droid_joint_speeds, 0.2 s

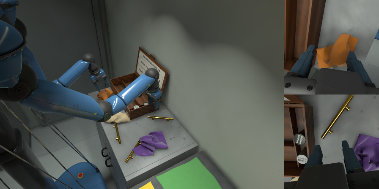R joints -13 34 71 -1 -99 3, 637 -89 140, 10 0 -100, 17 -99 2, 44. L joints 12 -4 119 11 -102 -100, 445 249 122, 25 -14 -96, -97 1 -25, 70. Torso joints 835. Base. Camera 189 -724 880, 38 66 -65, 87 -50 0

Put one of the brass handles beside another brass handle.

[0.03, 0.10, -0.23, -0.03, 0.12, 0.56, 0.61, 0.00, 0.00, 0.00, 0.00, 0.00, 0.00, 0.26, 0.000, 0.000, 0.000, 0.00]
